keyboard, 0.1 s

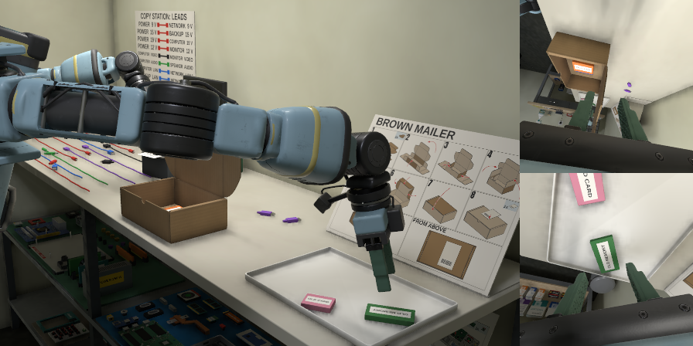R 212 414 891, 24 97 -8, 30 0 95, 59. L -270 297 1557, 45 71 -55, 78 -1 63, 37. Base. Camera 495, 0 26 96, 100 -1 0

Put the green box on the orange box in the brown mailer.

R> d5 f20 s1
